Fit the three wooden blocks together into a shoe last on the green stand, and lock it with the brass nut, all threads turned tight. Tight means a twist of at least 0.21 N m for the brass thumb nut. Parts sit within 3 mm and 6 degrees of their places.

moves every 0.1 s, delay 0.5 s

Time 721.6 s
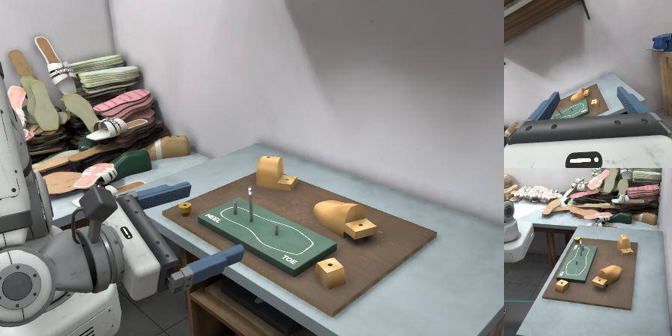C524 R486576381577507563558534426110e415495391

hold
R501501503497499500500
R501502507492497501500
R503504516484493501500
R504508525475489500500
R505510533468484498500
R504511538465480496500
R504511541466477494500
R504510541468474492500
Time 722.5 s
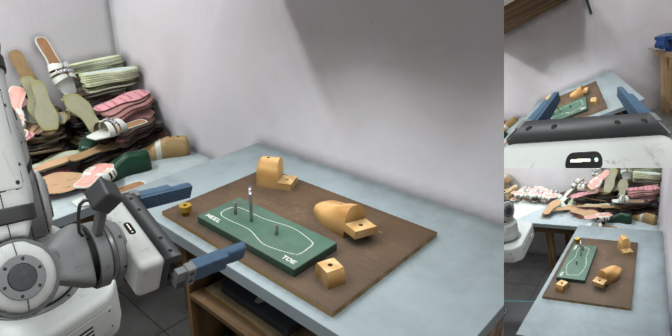C524 R486577384574515566561525425110e414494395

R504509541471472490500
R503509541473471489500
R503509541475470487500
R503509542478469486476
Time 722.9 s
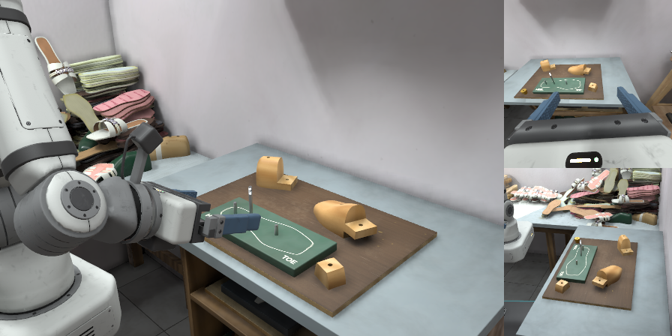C524 R488581400557544570581487442110e410490409

R503509542480468485500
R503508542482468484500
R503508542483467484500
R503508543484467484500
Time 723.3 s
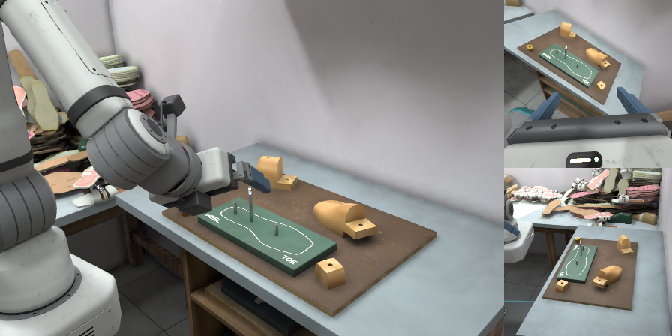C524 R489585415539563568591461484110e407489416

R503508543486466483500
R502508542487466483500
R503508542487466483500
R503508542488466483500
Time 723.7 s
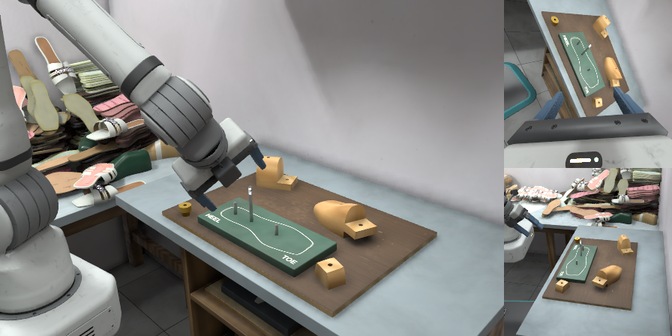C524 R490589433524575562574445538092e405489419

R503509543489466483500
R503508543489466483500
R503508542489466483500
R503508542489466483500
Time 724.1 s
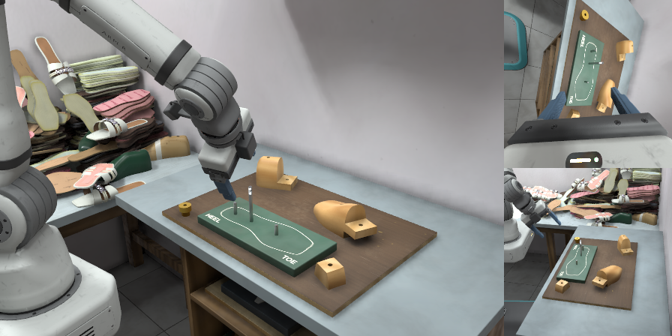C524 R492593453513584553523445581086e408489421

R504509542489466483500
R504509542489466483500
R503509542488465484500
R503508542488465484500
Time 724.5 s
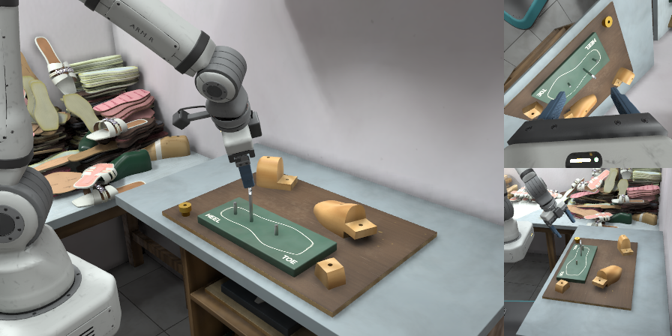C524 R493597471510589544467461586086e413490425

R504509542487465485500
R504509542487466485500
R504509542486466486500
R504509541485466486500
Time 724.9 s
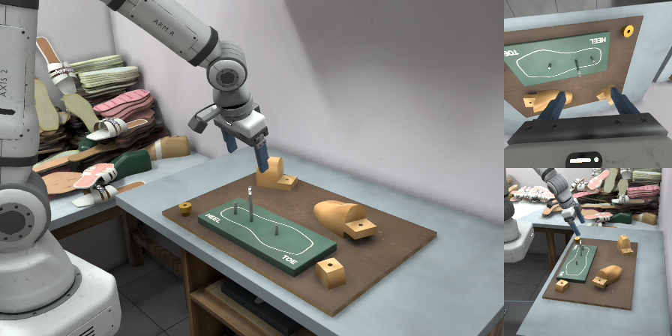C524 R494600487512593536426484566086e418491430

R504510541484465487500
R504511541483465488500
R505511540482466489500
R505512540481466490500
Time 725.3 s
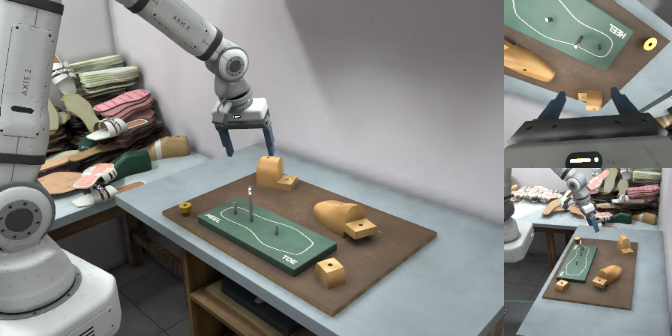C524 R495605507518596523402515514086e426495443

R505513539480466491500
R505514537479467493500
R505514532479470496500
R505515525481475498500
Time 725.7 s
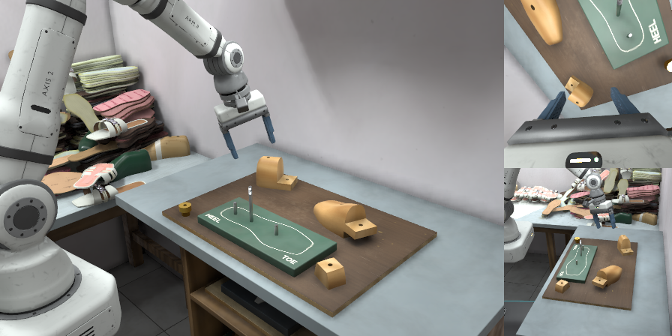C524 R497610524526596510413528459086e431501458

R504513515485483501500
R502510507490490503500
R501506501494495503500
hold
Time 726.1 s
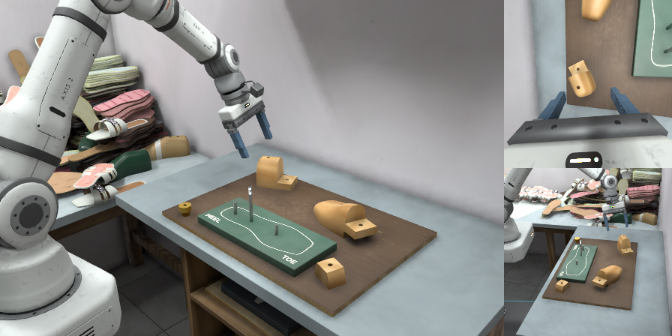C524 R499615538533594498442519421086e434509470

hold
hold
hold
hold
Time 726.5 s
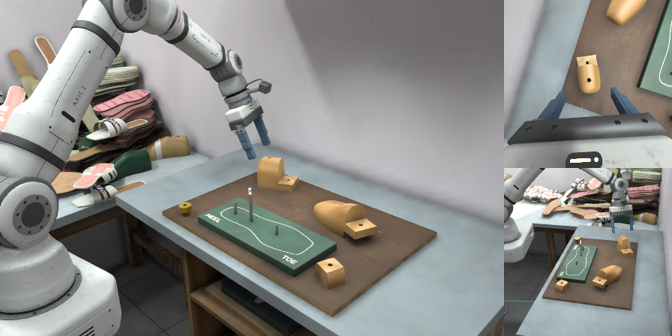C524 R500620544533593487462500407086e438518481

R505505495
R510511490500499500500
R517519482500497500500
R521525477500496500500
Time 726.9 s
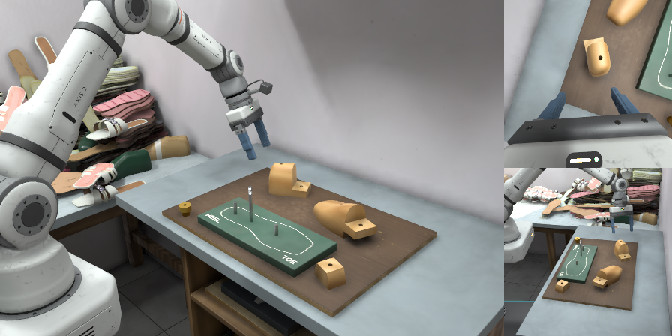C524 R500620544533594486463499407086e438519482

R521526476500497500500
R519525481500498500500
R514521486500498500500
R511518490
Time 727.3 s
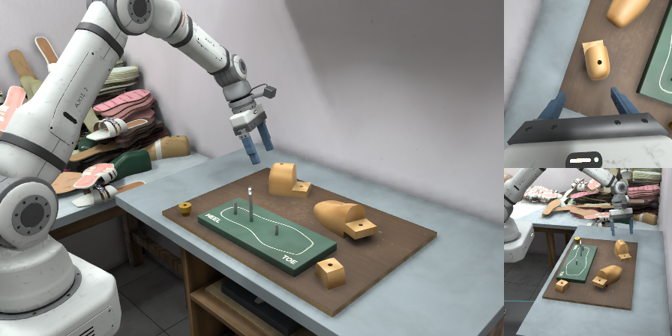C524 R504625540533594487464499407086e441520481

R507512494500499500500
R504507497
R501503499
R500501500
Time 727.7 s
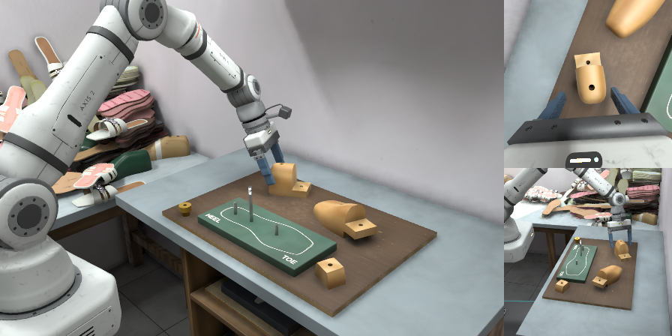C524 R512635531533594488468499405086e447523480

hold
R500500500500500500460
R500499500500500500460
R500499500500500500460
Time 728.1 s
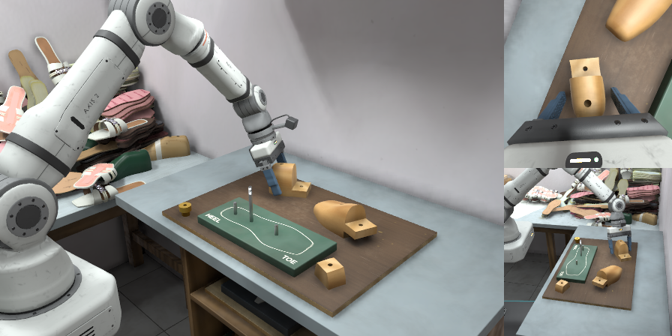C524 R514639530533594488469499405086e449524480

R500499500500500500460
R500500500500500500460
R500500500500500500460
R500500500500500500460
R500500500500500500490
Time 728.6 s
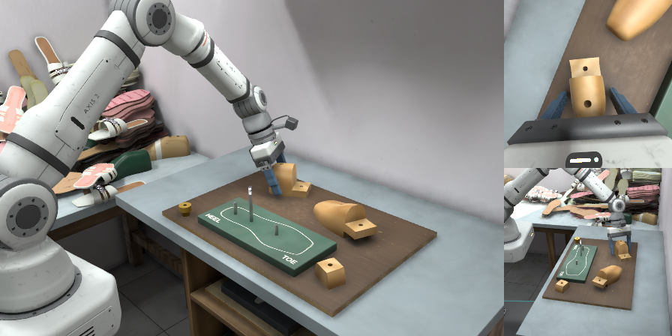C524 R514639530533594488469499405072e449525480

R500500500500500500490
R500500500500500500490
hold
hold
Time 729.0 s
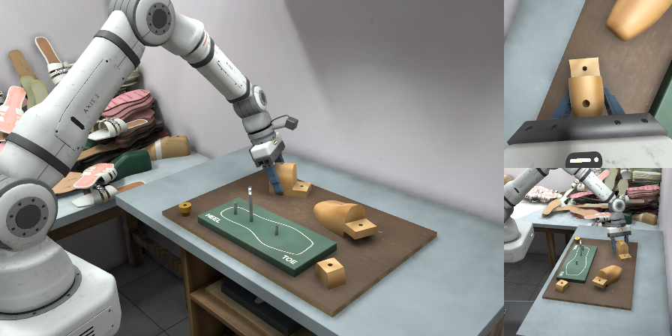C524 R514639530533594488469499405054e449525480

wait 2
R499494498
R497487495500501500500
R491476487500505499500
R483468478500508500500
R477465470500510500500
R474466465500512500500
R471469462499514500500
R470470460499515500500
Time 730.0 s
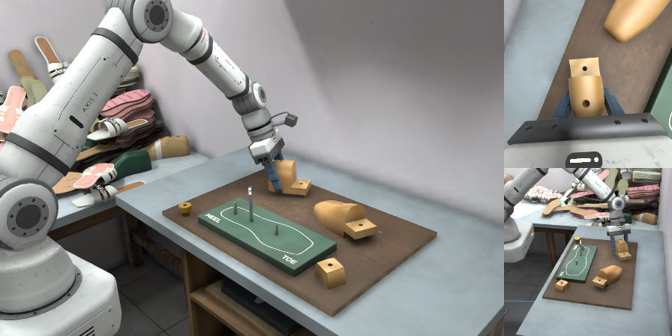C524 R513636528533594488468499405054e448523479

R469473459500515501500
R470476460500514501500
R473482464499513500500
R477488470499511500500
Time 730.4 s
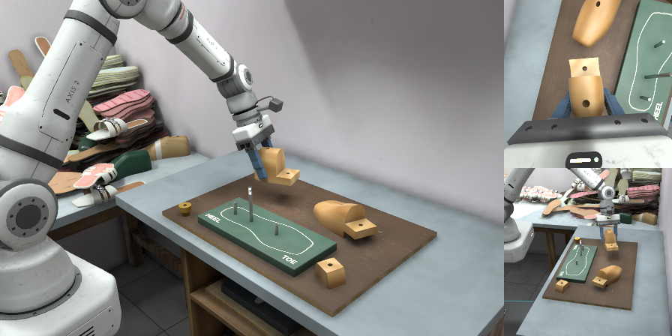C524 R502620514531593482451499413054e437508466

R484496480500507500500
R491501488500504501500
R496503495
R499501499499501500500
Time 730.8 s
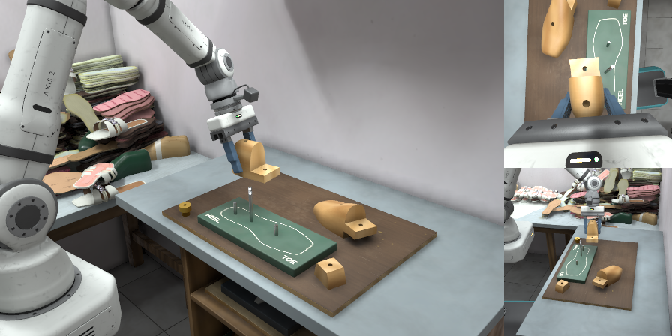C524 R490610497526593476434499424054e427498454

hold
hold
R500503500
R499506499
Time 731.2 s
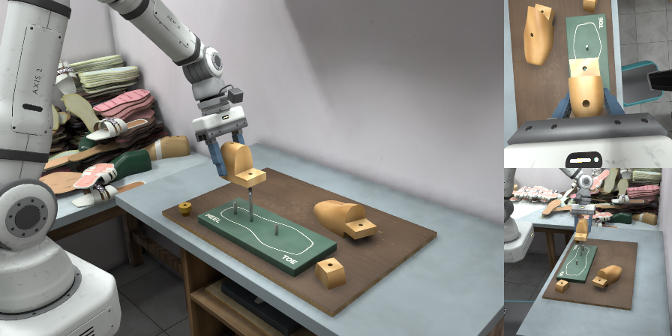C524 R486610491524594474429499429054e424496450

R499506499
R500504500
R500504500
R500505500499500501500
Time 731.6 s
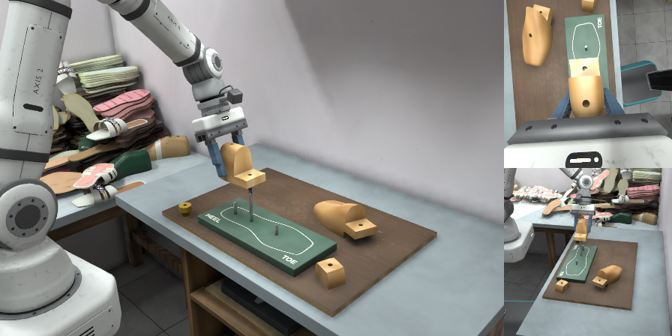C524 R486610491524593473429498430054e424496450

R500505500498500502500
R501505501498500503500
R501506501
R500506500
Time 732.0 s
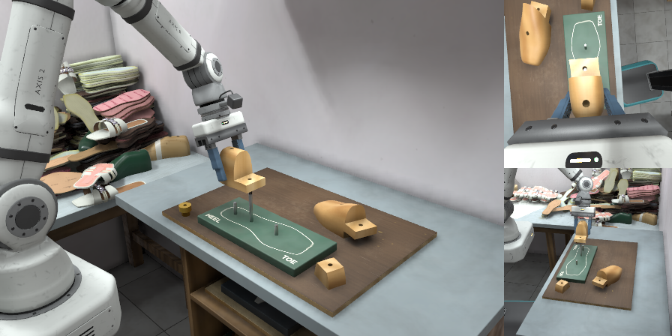C524 R486612491524593473429498430054e425497451

R500506500
R500506500
R500503500500500499500
hold
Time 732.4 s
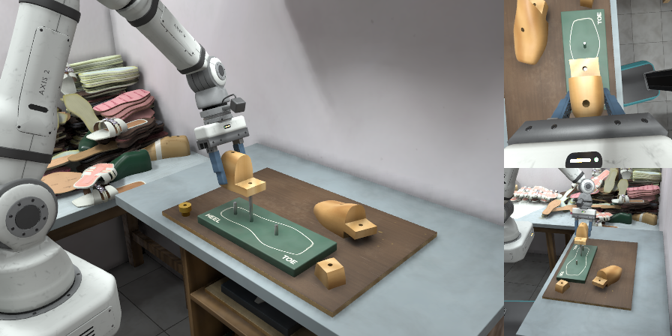C524 R486615491521593471429494430054e428499454

hold
hold
R500504500502500499500
R499508500503499498500
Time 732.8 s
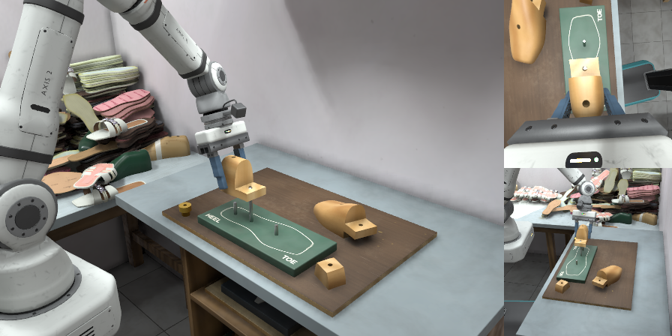C524 R486618491521593471429495430054e429499455

R499511500502499498500
R500512500
R500512500
R500510500
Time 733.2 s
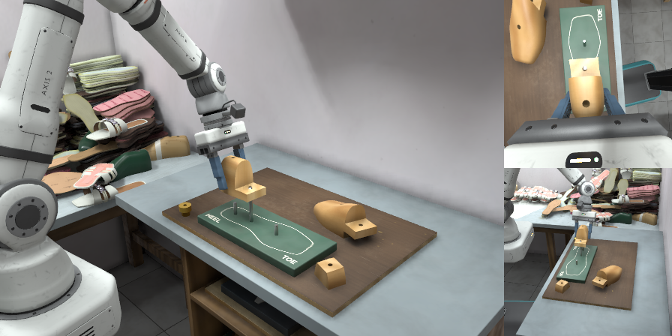C524 R486618491522594472429496430054e428499455

R500507500
R500506500
R500506500
R500506500
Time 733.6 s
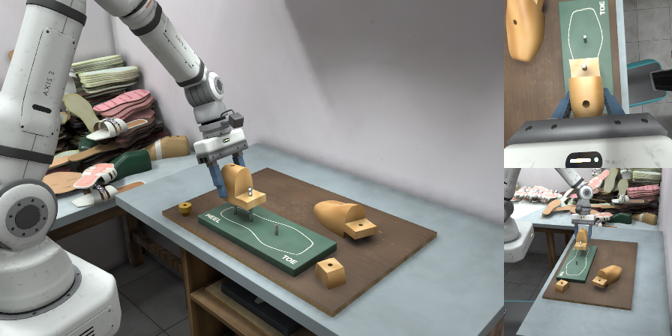C524 R485623491524594474429499429054e429500456

R500508500
R500510500
R500511500
R500510500
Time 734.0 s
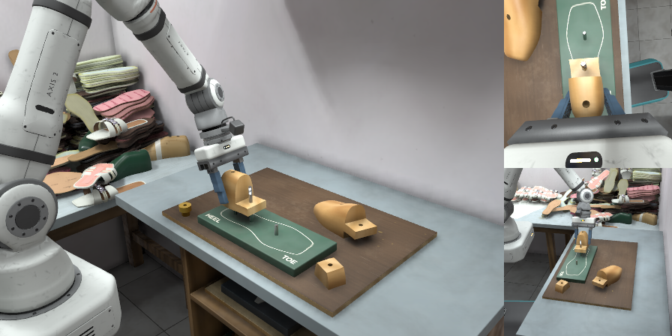C524 R485627491524594474429499429054e431502458

R499508500
R499505501
R500502500
hold
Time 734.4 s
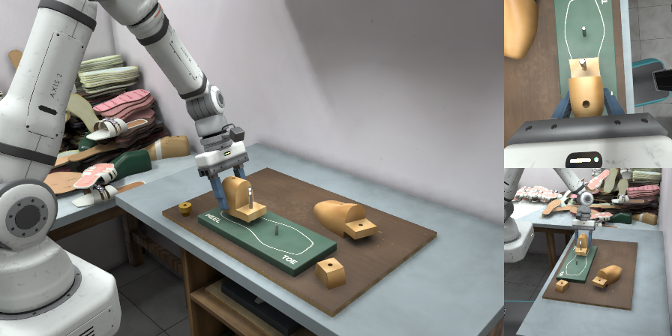C524 R485630491524594474429499429054e433503460

hold
R500501500500501500518
hold
hold
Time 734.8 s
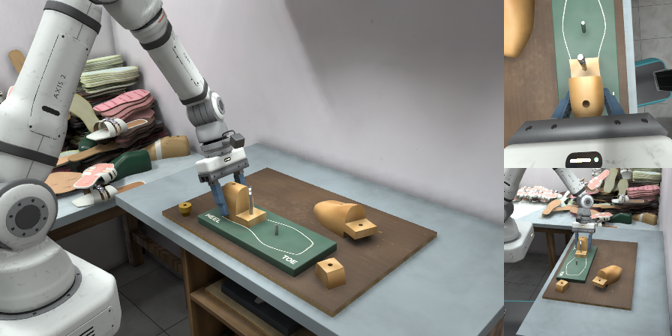C524 R485633491524594474429499429054e434504462

hold
hold
hold
hold
hold
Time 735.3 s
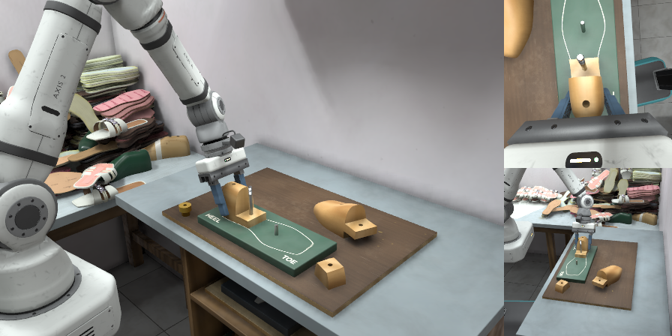C524 R485634491524594474429499430059e435504462

R499493501
R499485502
R499471503500500499500
R502460504501501498538
R512454505503502496500
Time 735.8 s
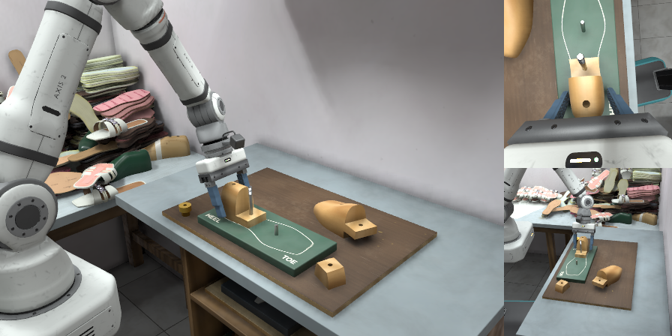C524 R485634491524594474429499430072e435504462

R524456504504505495500
R539467503505507494500
R549479502505509494500
R555491500504510496500
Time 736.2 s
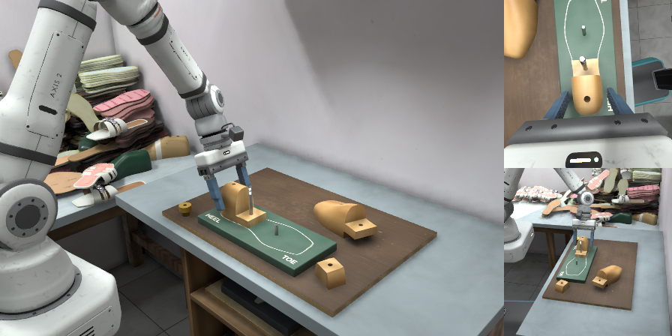C524 R485625492524593474429499430072e429500457

R556499498503511498500
R555507497502511500500
R554511496500511502500
R552515496498512505500
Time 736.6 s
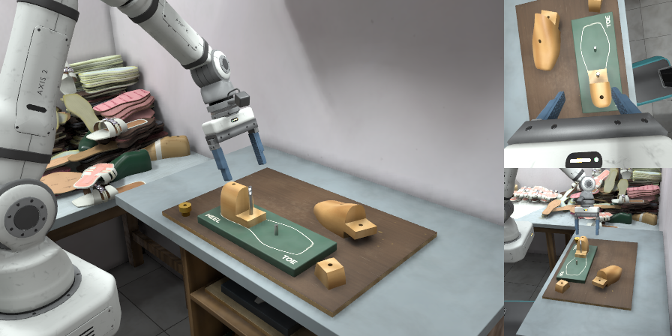C524 R495610494529593478425508435094e428498452

R548517495496512506500
R540518494496510506500
R531517494496508506500
R520513495497505504500
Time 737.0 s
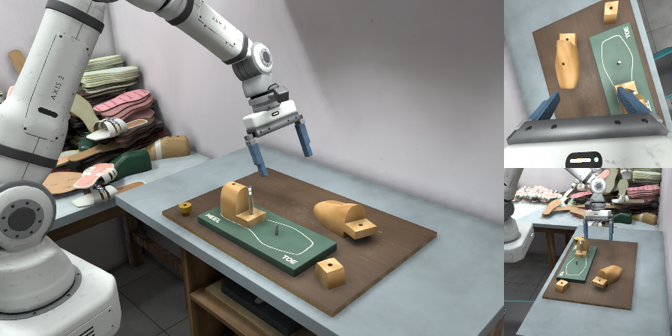C524 R520610494527593477415512449110e445507457

R510510496
R503505498
hold
R500501500500500500500
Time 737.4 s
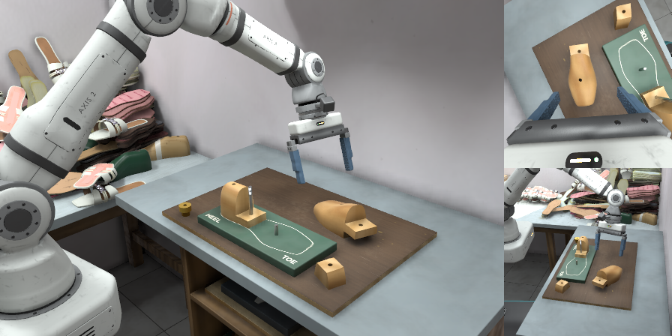C524 R539617491514594469407502464110e463523462

hold
hold
R500505498
R501512496
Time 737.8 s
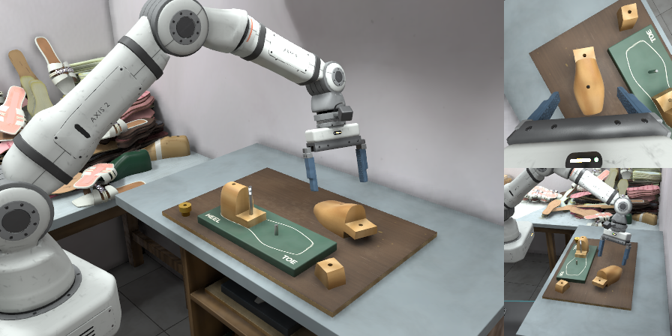C524 R543621490511594466406499466110e466526463

R503522492
R504528489
R504529489
R503526491
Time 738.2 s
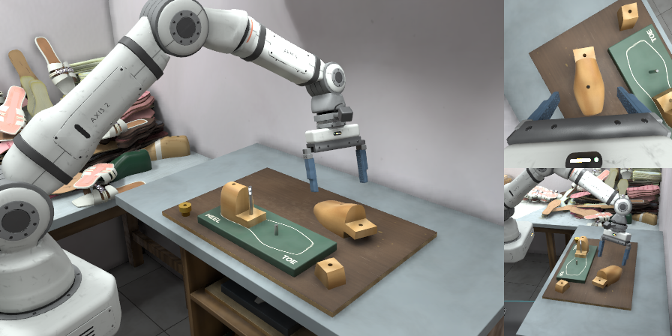C524 R543621490511594466406498466110e466526463

R502520493
R502515494
R501511496
R500507497
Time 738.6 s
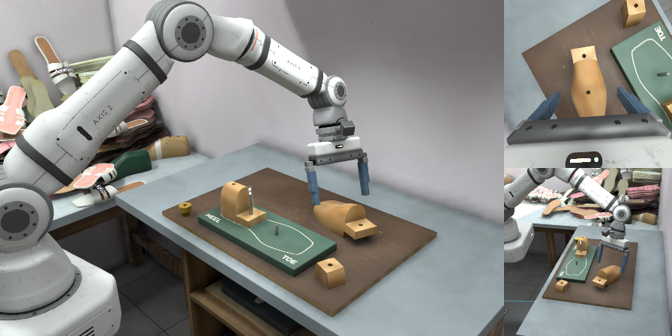C524 R544629487510594466406498466110e468529463

hold
hold
R500500500500500500460
R500500500500500500460
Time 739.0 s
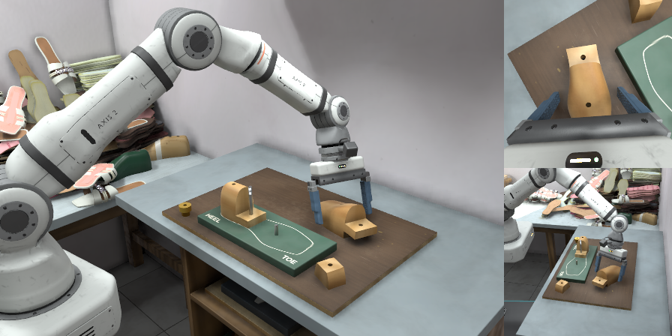C524 R545639484510594466406498466110e472533463

R500499500500500500460
R500499500500500500460
R500500500500500500460
R500500500500500500460
